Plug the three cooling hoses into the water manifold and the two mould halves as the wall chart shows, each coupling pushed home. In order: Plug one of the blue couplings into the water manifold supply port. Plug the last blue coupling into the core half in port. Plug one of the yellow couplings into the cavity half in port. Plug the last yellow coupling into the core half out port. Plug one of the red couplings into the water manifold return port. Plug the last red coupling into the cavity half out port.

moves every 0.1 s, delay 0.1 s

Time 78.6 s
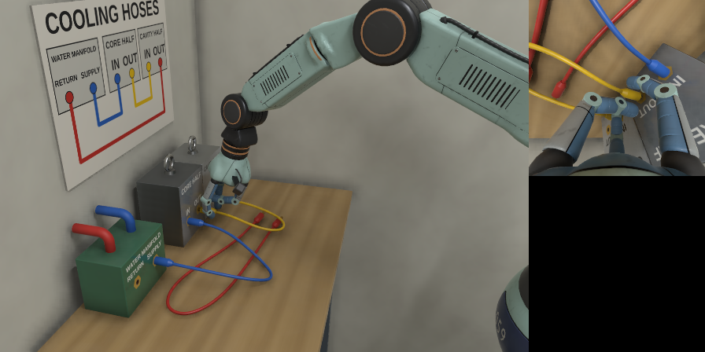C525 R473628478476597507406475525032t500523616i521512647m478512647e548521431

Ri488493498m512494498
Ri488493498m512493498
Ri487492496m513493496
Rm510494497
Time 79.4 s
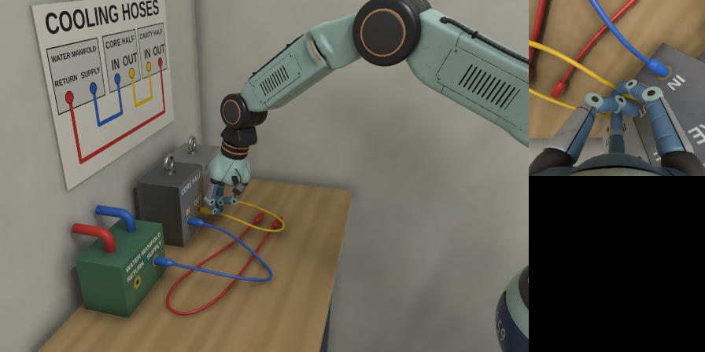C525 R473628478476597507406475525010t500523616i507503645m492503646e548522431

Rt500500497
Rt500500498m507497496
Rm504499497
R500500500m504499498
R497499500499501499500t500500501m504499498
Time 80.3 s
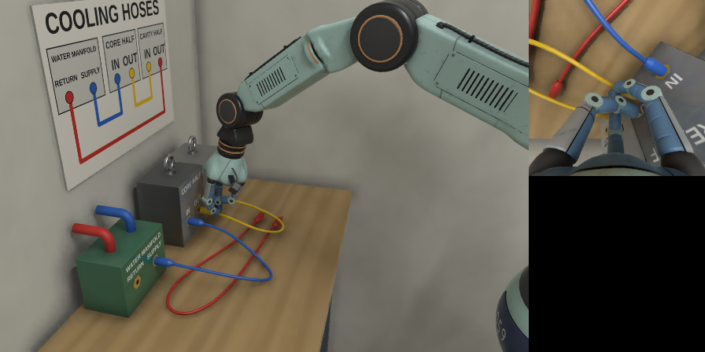C525 R471628478477597506406477526009t500523615i507498644m494497643e547524432

R487498504i486510497m514510497
R487498503i485509496m512511498
R487498503m511512499
R489500502i485509495m509513500
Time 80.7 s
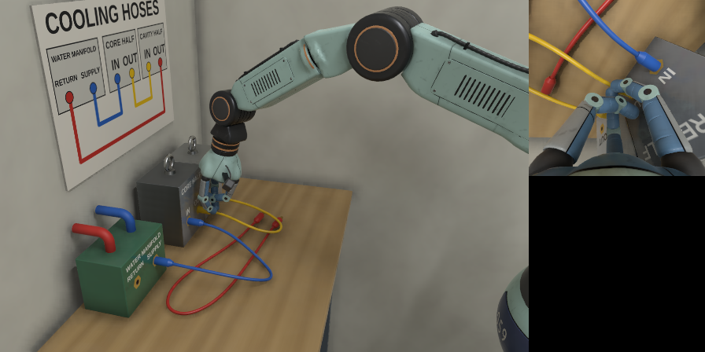C525 R468627479478597506406478526011t500523613i507494643m495493641e546528432

R492501502
R498501500
R504502498
R507502498
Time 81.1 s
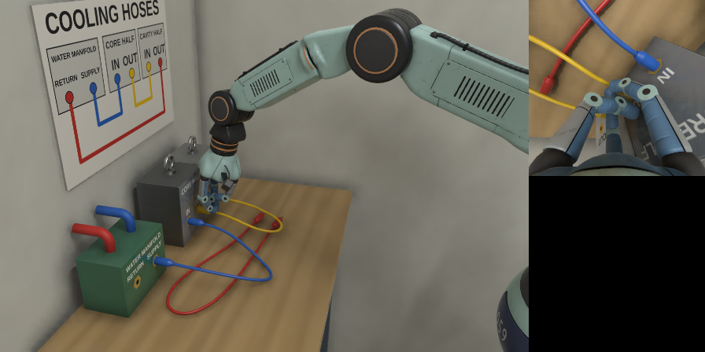C525 R468627479478597506406477526011t500523613i506494643m495493642e546528432

R508502497t500500502i496507499m505508499
R505502498t500500499i495505498m506506498
Ri497500498m505501498
Rt500500499i496497498m504498498
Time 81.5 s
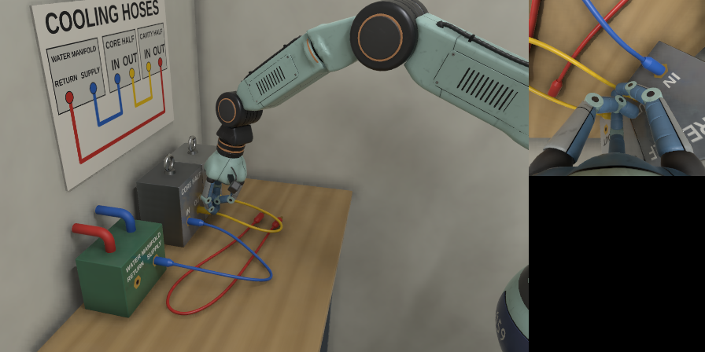C525 R471627478477597506406476526009t500523613i506505645m494504645e547523432

hold
Ri510505502m490505502
Rt500500501i510506500m489506501
Rt500500502i510506501m489507502
Ri509506501m490506501
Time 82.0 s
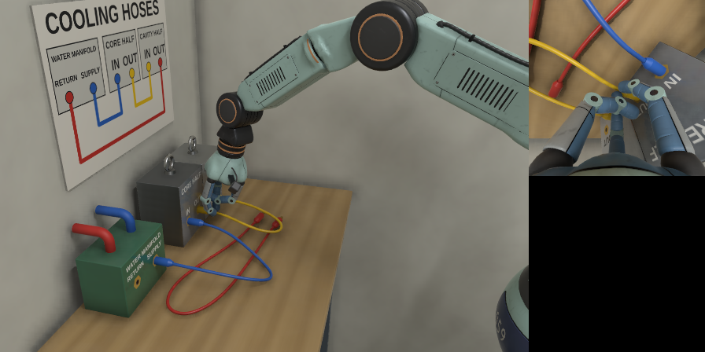C525 R472628478477597506406476526020t500523613i513508646m486508646e547523432

Rt500500502i507504501
Rt500500502
hold
hold
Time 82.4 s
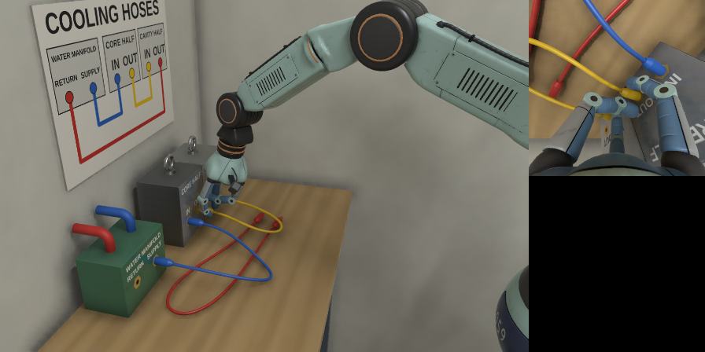C525 R472628478477597506406476526032t500523616i521512647m479512646e547523432

hold
hold
R500494499
R501487497
R500481489499501500500
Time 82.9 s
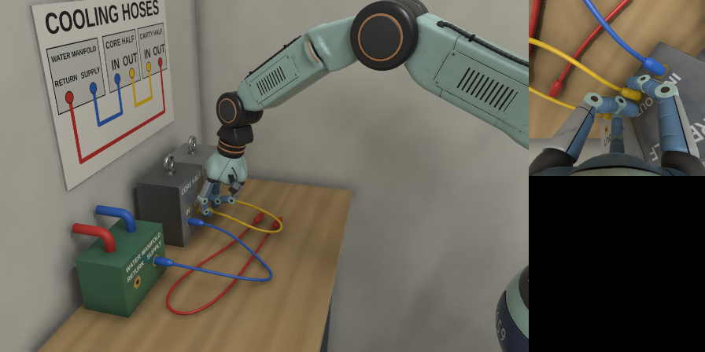C525 R471627478477597506406476526033t500523617i521512647m478513646e548523431

R500479479
R499482466500501499500
R498489455500502499500
R496495447500502500500
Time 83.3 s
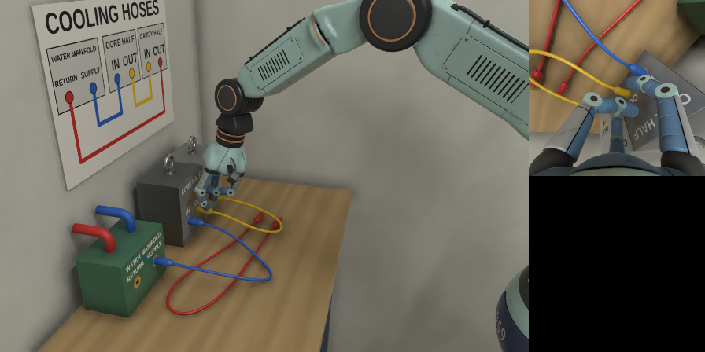C525 R472618467477597506407477528033t500523616i521512647m478513646e549512423

R495498445500502500500
R494499446500502500500
R493500446500502500500
R492500447500502500500
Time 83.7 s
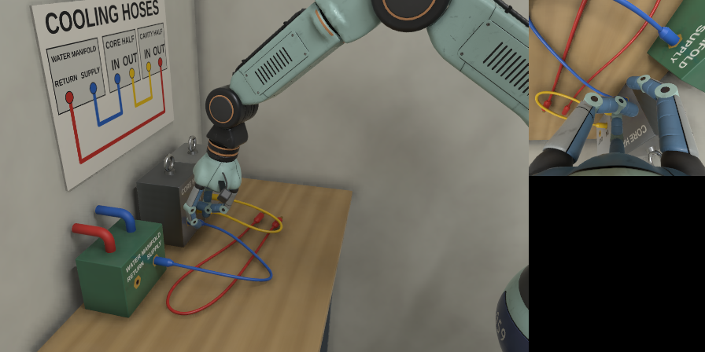C525 R470617443477597507408476531033t500523617i521512647m478513646e549505411

R491500446
R490503447499502500500
R489507448
R490513453500502500500
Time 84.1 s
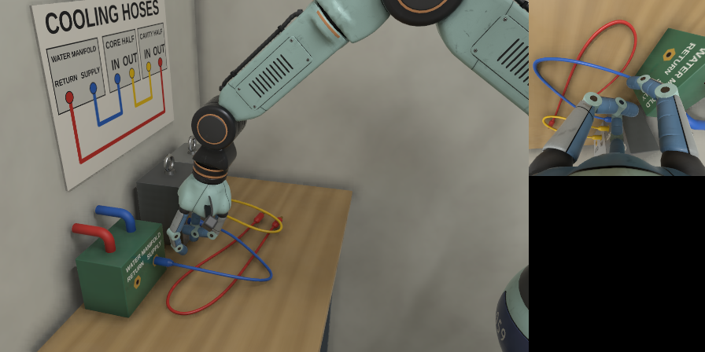C525 R466618420477597508409476533033t500523617i521512647m478513646e546505400

R491517462
R494517475
R496513488
R499508495
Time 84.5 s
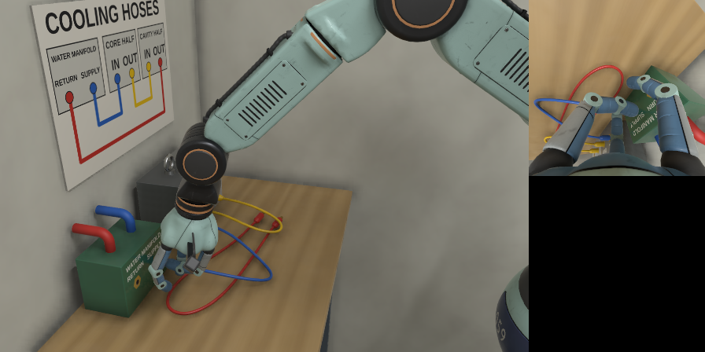C525 R463624406478597509409476535033t500523617i521512647m478513646e542509394

hold
R500500500
hold
R500501500
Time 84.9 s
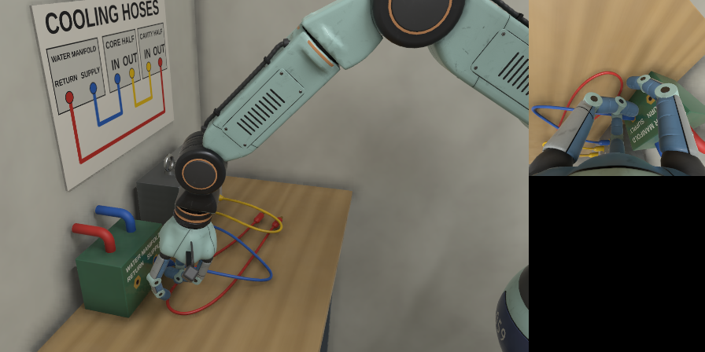C525 R462626405478597508409476535033t500523617i521512647m478513646e542509394

R501508500500499501500
R502516501500498501500
R502522501500497501500
R501524501
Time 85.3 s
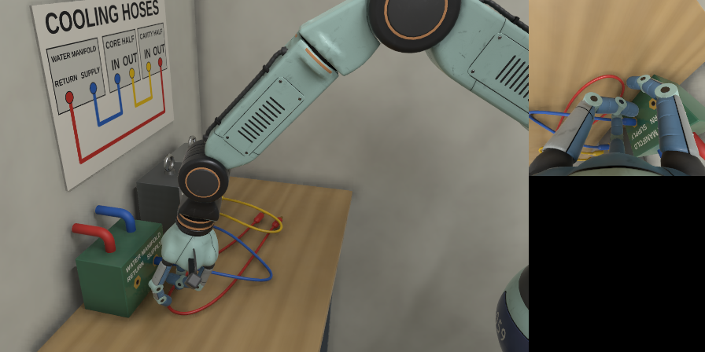C525 R463630405477597508409475533033t500523616i521512647m478513646e541511395

R500520500500499500500
R500515500
R500509500
R501505500
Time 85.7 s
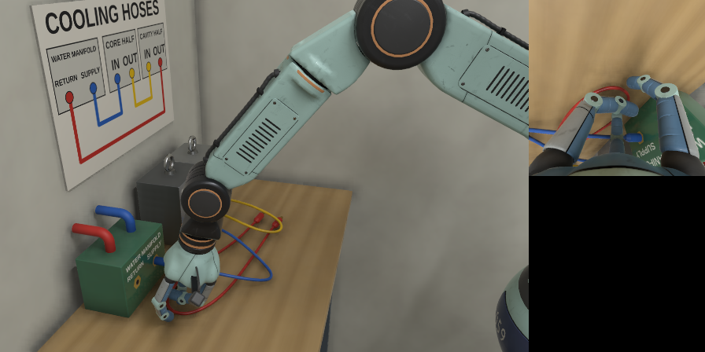C525 R463639406476597508408475531033t500523617i521512647m478513646e538516395

R500502500
hold
Ri500499500
Rm501500501
Ri492495500m509495500
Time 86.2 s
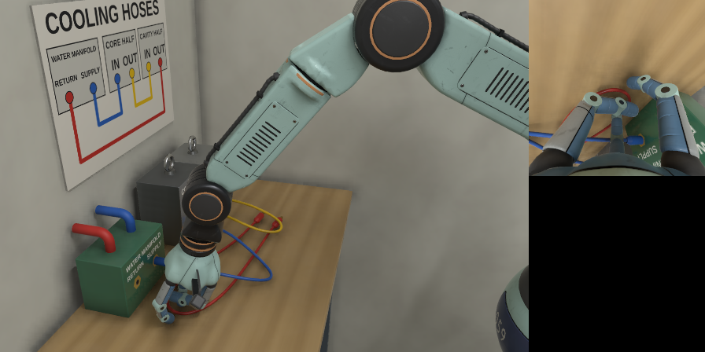C525 R463639406476597508408475531033t500523617i521513646m478513646e538517395

Ri490494500m510494500
hold
Ri496497501m504497500
Ri502499502m498500502
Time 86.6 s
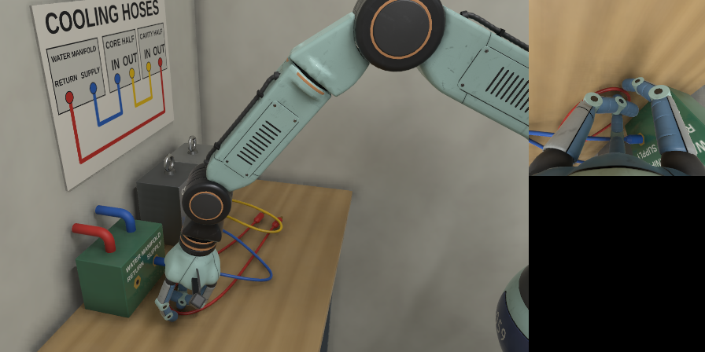C525 R463639406476597508408475531022t500523617i514508647m486509647e538516395

Ri505500502m494501502
Ri507500502m493502502
Ri508500503m491502503
Ri509500503
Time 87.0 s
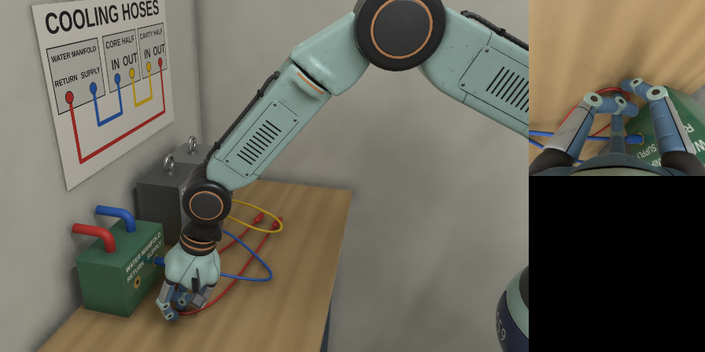C525 R463638406476597508408475531021t500523617i513508648m485509648e538516395

hold
hold
R500503500
hold
hold
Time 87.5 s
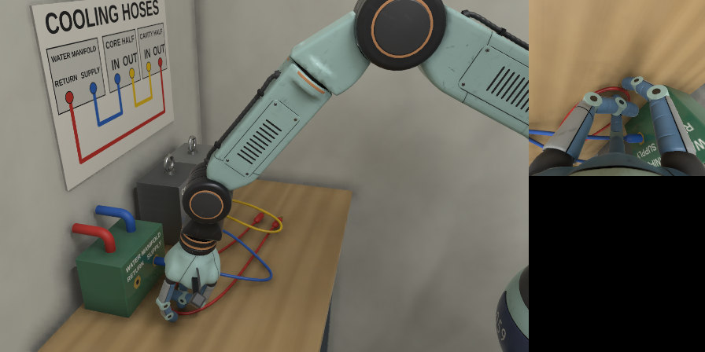C525 R463638406476597508408475531025t500523617i516508649m482509649e538516395

Ri482492492m517491493
hold
Ri484493492m516493493
R500501499i492496496m509496496
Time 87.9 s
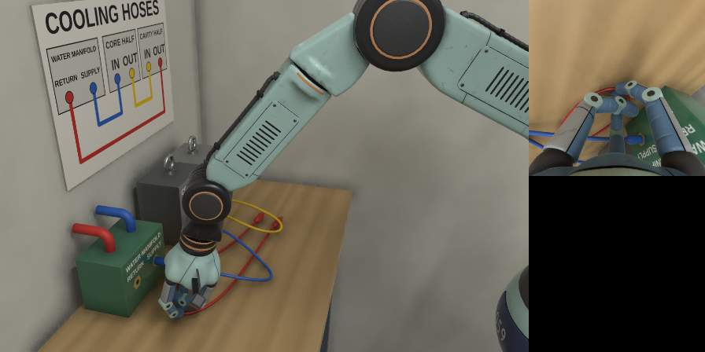C525 R463639406476597508408475531010t500523617i506502645m492503646e538516395

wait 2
R500501500t500500498
Rt500500497
Rm509497495
hold
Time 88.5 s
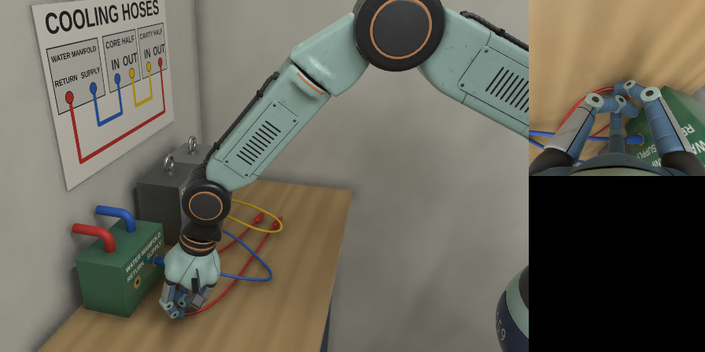C525 R463639406476597508408475531009t500523614i506501645m492502645e538516395

Rm510496495
Rm511495494
R501501500t500500501i492499496m513495493
R504501500500498500500t500500502i491498495m513495493
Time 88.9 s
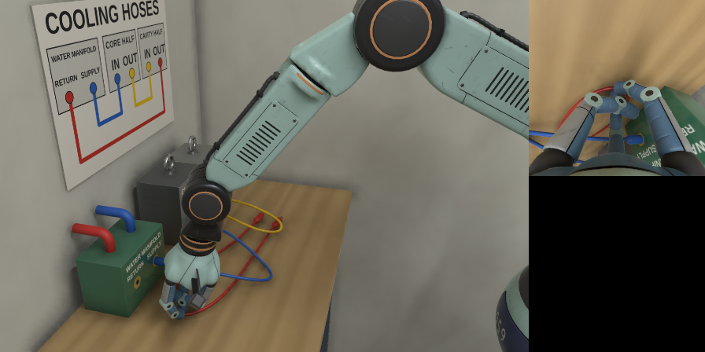C525 R463639406476597508408475531008t500523614i506500645m493501645e538516395

R509501500500497500500t500500502i489497493m513494492
R517501500500495500500i487496493m513494492
R524501500500492499500t500500498i486496492m513495492
R529501501500490498500i485496491m514494491
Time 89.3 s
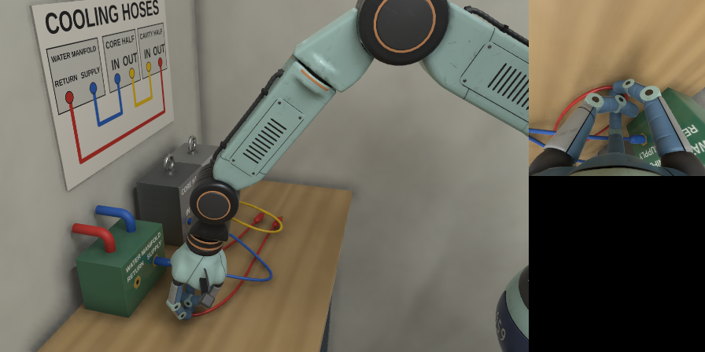C525 R467639406476597507407475527008t500523616i507498644m494500645e540514396

R532501502499489498500i485495491m515494491
R533501503499489498500
R533501505500490497500m515494491
R533501506500489496500m516495490
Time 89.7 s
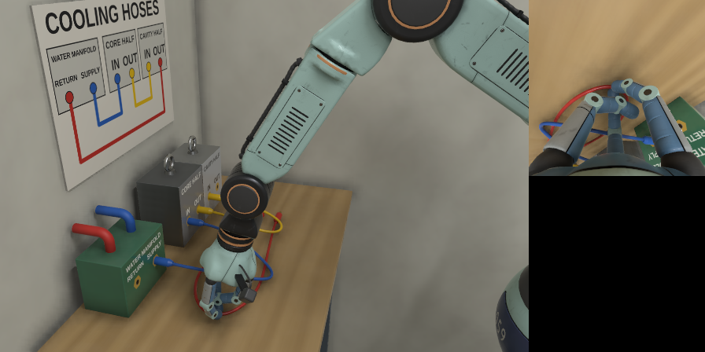C525 R480639406477597502404477513009t500523613i506496644m494497644e544507398

R532501508500489496500t500500501m516494490
R531501510500489497500t500500502
R531501512500489497500t500500502
R531501513500490496500
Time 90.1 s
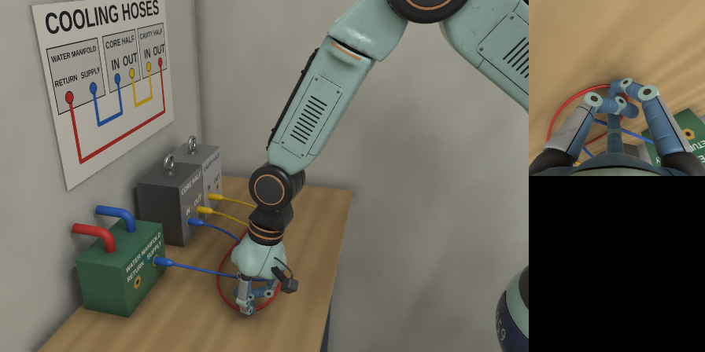C525 R495639410481598499402481494010t500523615i507494643m495495644e549501402

R530501515500490496500t500500498
R528501516500489497500
R528501518500489498500
R527501520500489498500
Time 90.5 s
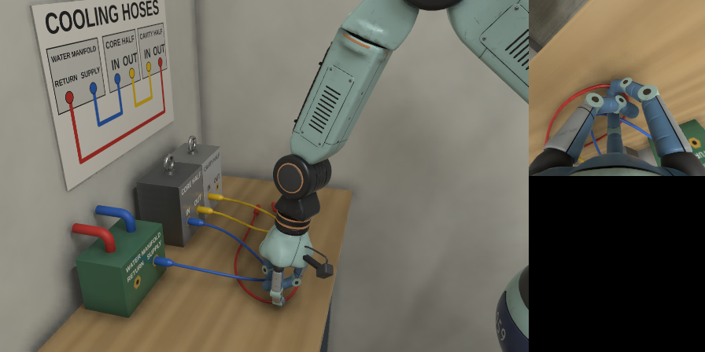C525 R507639416485599497403485481010t500523614i507494644m495495644e552499405

R526501521501489499500
R524501522501489499500t500500501
R523501523500489499500
R522501525500489500500t500500502
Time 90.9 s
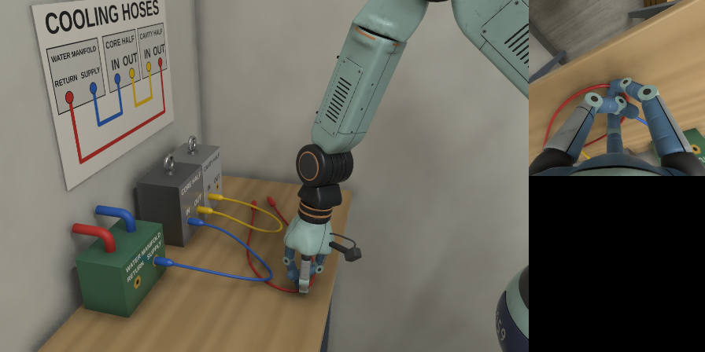C525 R518639424487599495407486465010t500523614i507494644m495495644e556497411

R521501525500489500500t500500502
R519501526501489500500t500500501
R518501526501489500500t500500498
R517501526500488499500
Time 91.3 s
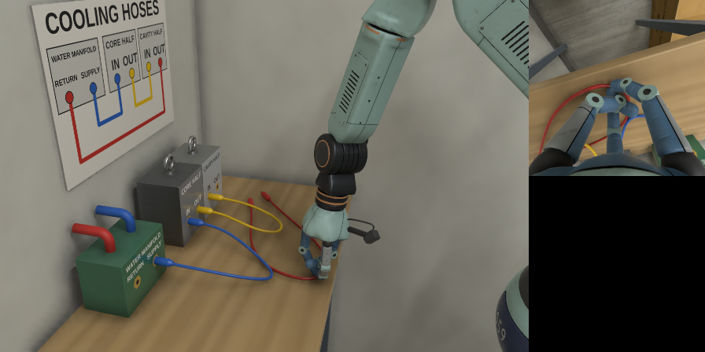C525 R527639436488599493415486448010t500523616i507494644m495495643e561497421

R515501527500488499500t500500498
R514501527501488500500
R514501526501488500500
R513501525501489500500t500500501
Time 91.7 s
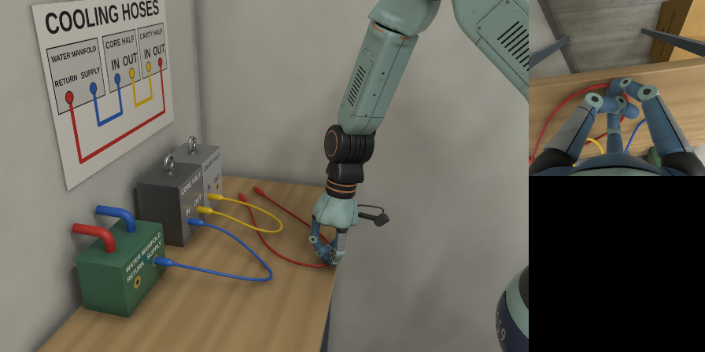C525 R534639447490599491426486434010t500523613i507494644m495494643e564498428

R511501523500490500500
R508501517500492499500t500500502
R504501511501495499500t500500502
hold
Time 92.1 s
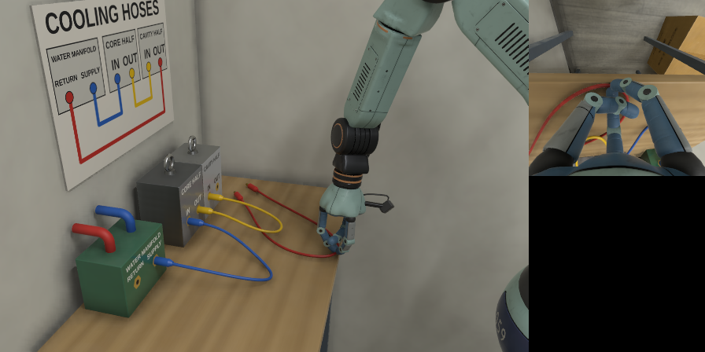C525 R538639456491599489436486425010t500523615i507494644m495494643e567499432

Rt500500498
hold
hold
R500501494
R500501488
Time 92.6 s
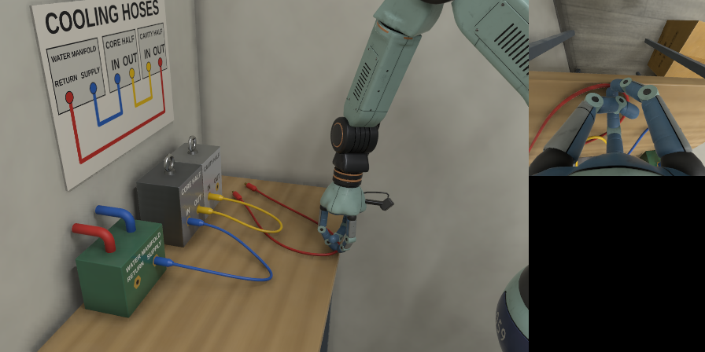C525 R538639456492599490437487424010t500523613i507494644m495494643e567499432

R500501484t500500501m515497491
R500501484
R500501490t500500502
Rt500500502
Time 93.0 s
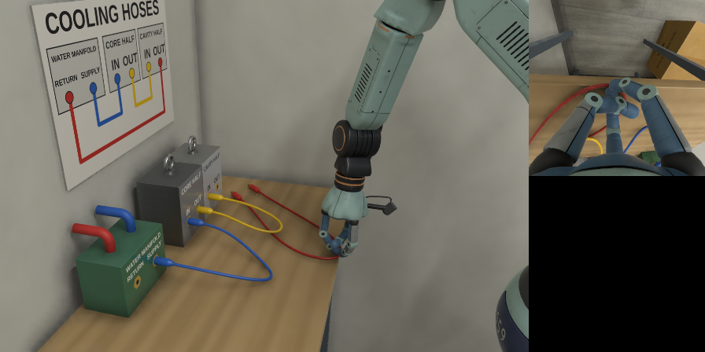C525 R539639451492599490436487424012t500523614i507493643m495493643e566498429

R499501499
R499501499t500500498
Ri500512502m499510502
Ri504514501m495513501
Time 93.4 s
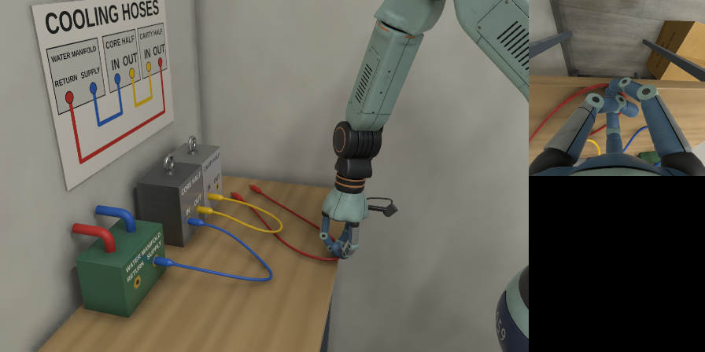C525 R539639450492599490436487424012t500523615i507492643m495493643e566498429

Ri505514501
Ri509511501m491509501
Rt500500501i512509503m488508503
Rm487508503
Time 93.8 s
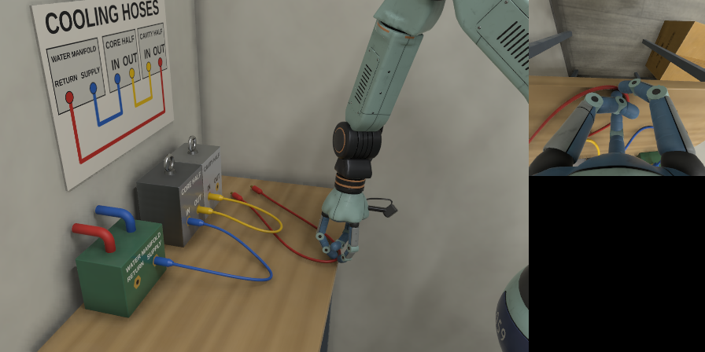C525 R538639450492599490436487424018t500523613i514508645m489506644e566498429

Rt500500501m485509503
Rt500500502m484509503
Rm483510503
Rm485508503
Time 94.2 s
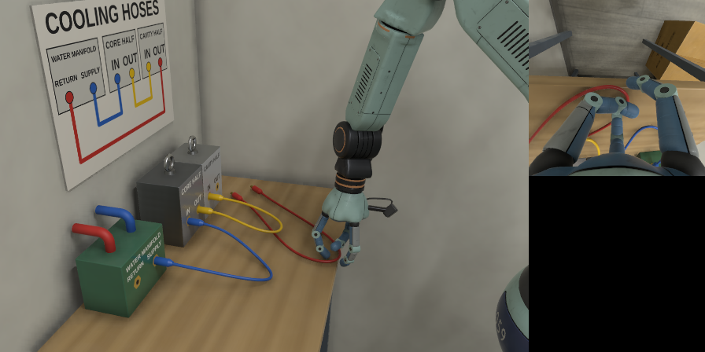C525 R539639450492599490436487424033t500523615i521512647m478513646e566498429

Rm492504503
Rm501498503
Rm503497502
R500501500
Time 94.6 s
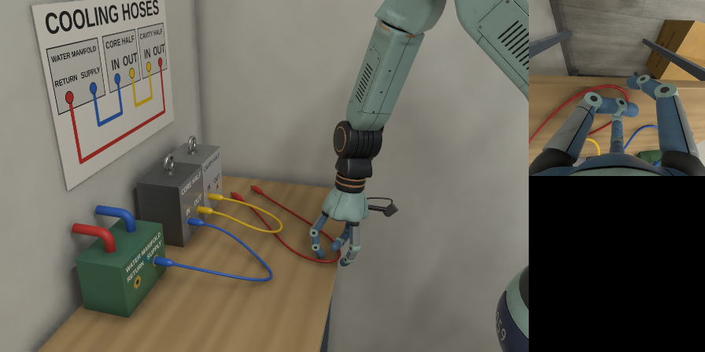C525 R538638450491599490436487424039t500524616i521512647m470518648e566497429

R500494500
R499484501499501500500
R495470508499507500500
R489462516498513501500
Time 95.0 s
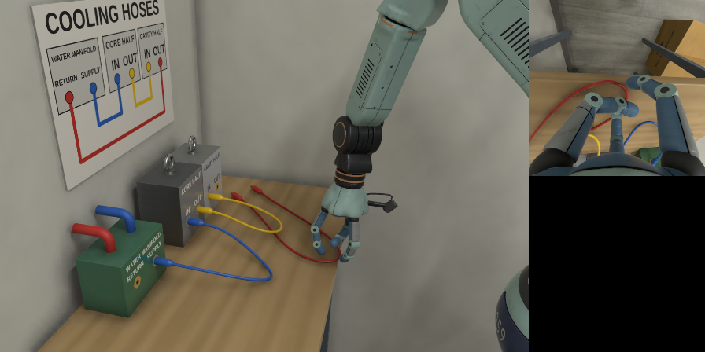C525 R538635450491599490436486424037t500524616i521512647m472516650e568495427

R480462527498521502500
R473469536497528503500
R469481540497532504500
R468493541498533504500
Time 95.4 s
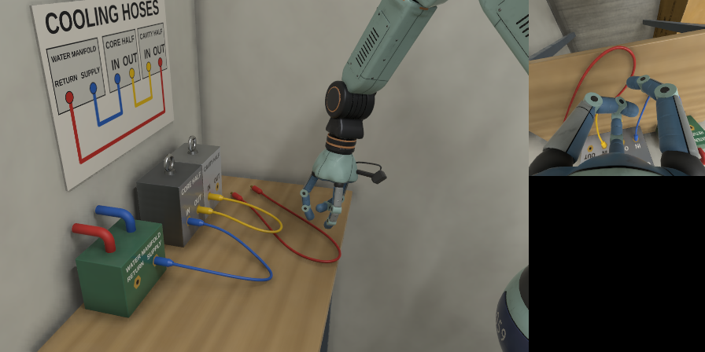C525 R528619463484598491414481452037t500523616i521513647m472515650e573491427

R467500541499533504500
R466501541500534505500
R466501541500534506500
R467501540501534506500
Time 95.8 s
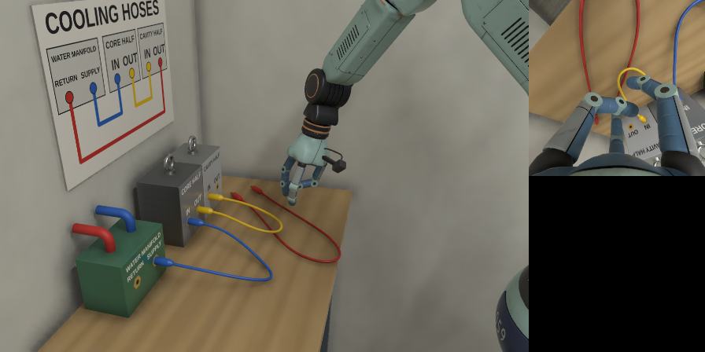C525 R515618479477597498403476494037t500524616i521513647m472515650e569497432

R466502540502534505500
R464502540503534505500
R463505540503534505500
R464508539504533505500
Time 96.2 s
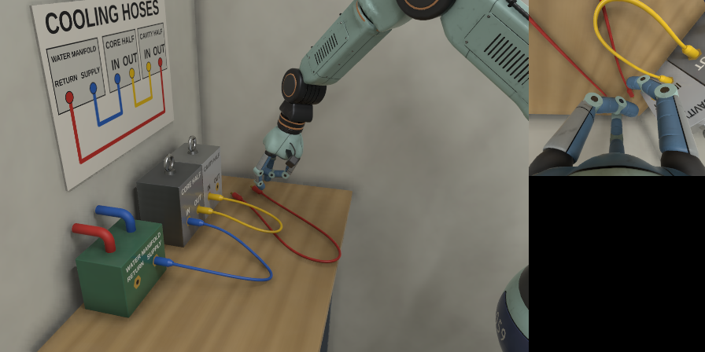C525 R498618499473595514416469545037t500523616i521513647m472515650e562510439

R467515536504531504500
R472519529504525503500
R481519520503517503500
R490515510502509502500
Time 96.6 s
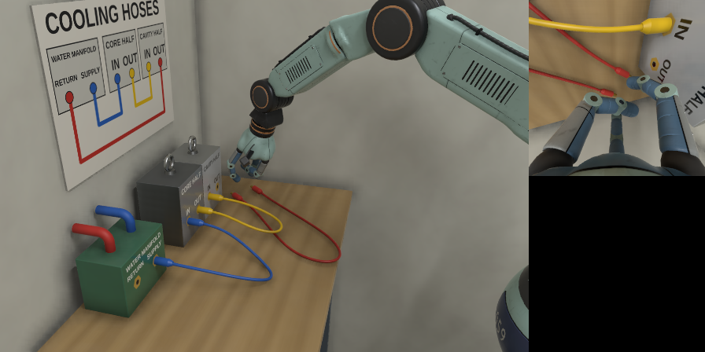C525 R485625513478593529443464574037t500524616i521513647m472515650e554527443

R496508504
hold
R500501499501500500500
hold
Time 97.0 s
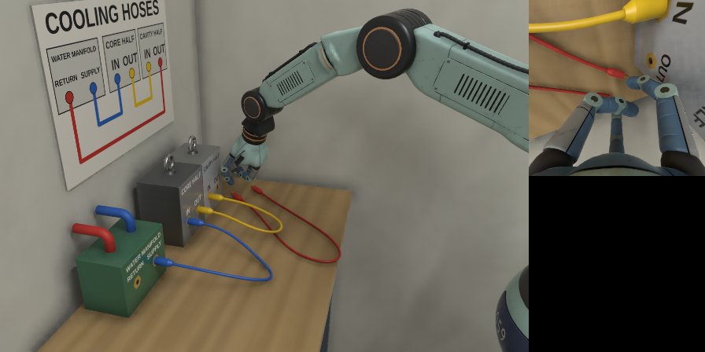C525 R484627515478593531447462576037t500523616i521513647m472515650e553529443

hold
R498507501500497500500
R497515501500494500500
R497520501499493500500
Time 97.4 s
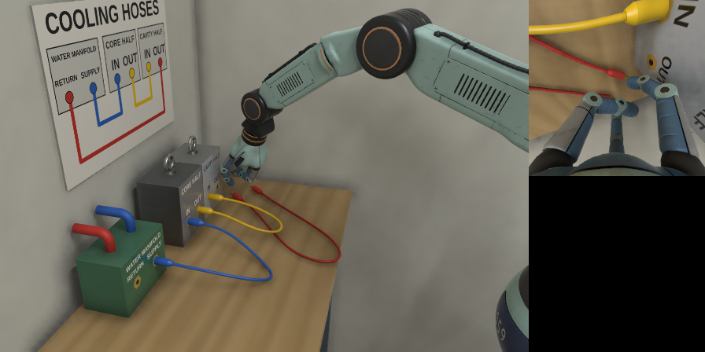C525 R483629515477592531445462574037t500523616i521513647m472515650e553531444

R497519501500494500500
R498518500
R499514499500499500500
R500508500
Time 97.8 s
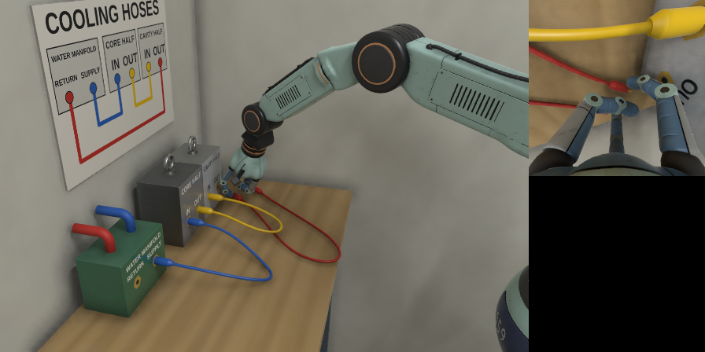C525 R482637515476593529440462571037t500524616i521513647m472515650e552536445

R500504500
hold
hold
Rm500499501
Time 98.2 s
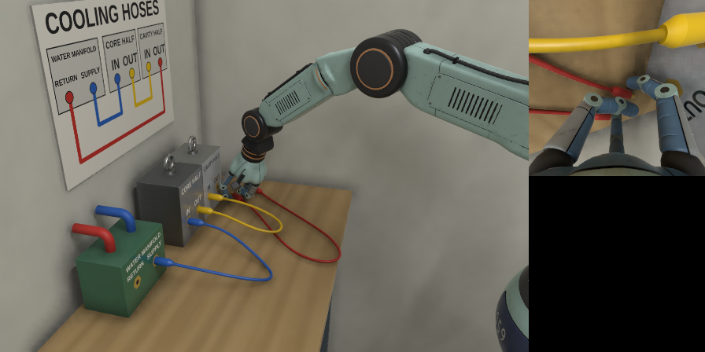C525 R482639515476593529440462571037t500524616i521513647m472515650e552538446

hold
Ri492495500m495503499
Ri491494501m511495497
Ri490494500m515492498
Ri490494499
Ri490493498
